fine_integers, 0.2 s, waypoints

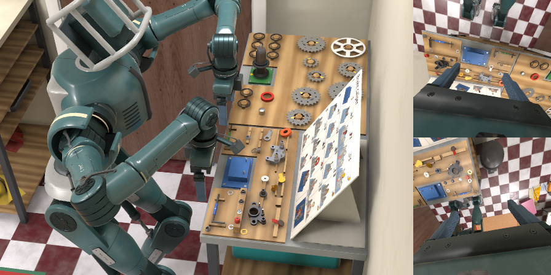R 370 -269 240, -1 1 -100, 0 -100 -1, 110. L 375 23 220, 0 0 -100, 3 100 0, 95. Base. Camera 630 -1411 1428, -16 73 -67, 98 17 -5
36990,-26903,24042,-31324,48,86,11000,37547,2280,21971,-484,-31400,5,9491,0,0,0

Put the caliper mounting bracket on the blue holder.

37012,-26907,24056,-31323,50,96,11000,41310,3517,18265,-1090,-31387,-3,7500,0,1,0
